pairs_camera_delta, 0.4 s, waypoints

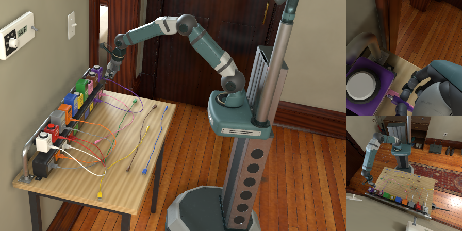R -351 -181 2186, -47 88 -3, 12 10 99, 0, tips 18 35 106, 21 55 108, 7 45 63. Base. Camera 1216, 11 -83 -55

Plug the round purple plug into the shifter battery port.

position x=-8 y=-5 z=+1 rotation rx=+0.3 ry=+0.0 rz=+0.5 thumb thumb_x=+3 thumb_y=+10 thumb_z=-4 index index_x=+0 index_y=-12 index_z=-9 middle middle_x=+0 middle_y=+0 middle_z=+0 | base forward=+0 left=+0 turn_left=+0.0
